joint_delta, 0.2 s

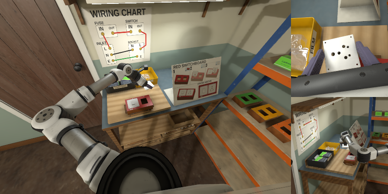R joints -59 89 86 107 75 54 23, 784 -89 148, 28 -61 -74, -92 -40 -1, 74. Torso joints 660. Base. Camera 249 -9 601, 67 -8 -74, -12 -99 0

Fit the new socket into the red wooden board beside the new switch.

R459486469503438564604492 B500500500
